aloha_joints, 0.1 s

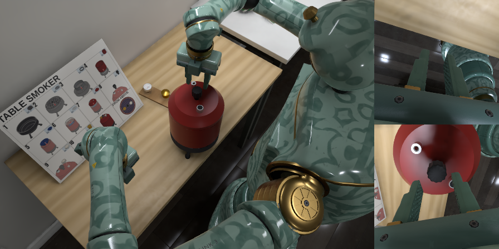R joints 97 17 -75 107 -131 132 125, 380 -27 1154, 0 0 -100, -99 -14 0, 42. L joints 116 62 -113 113 128 -100 73, 424 312 1073, -1 1 -100, -12 -99 -1, 22. Torso joints 386. Base. Camera 153 465 1812, 24 -45 -86, -88 -48 1
[2.020, 1.079, -1.970, 1.969, 2.237, -1.747, 1.269, 0.20, 1.698, 0.300, -1.303, 1.874, -2.289, 2.299, 2.184, 0.38, 0.386, 0.000, 0.000, 0.000]

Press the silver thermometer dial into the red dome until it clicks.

[2.021, 1.076, -1.970, 1.970, 2.237, -1.747, 1.273, 0.20, 1.695, 0.305, -1.301, 1.879, -2.289, 2.298, 2.185, 0.38, 0.386, -0.001, -0.015, 0.050]
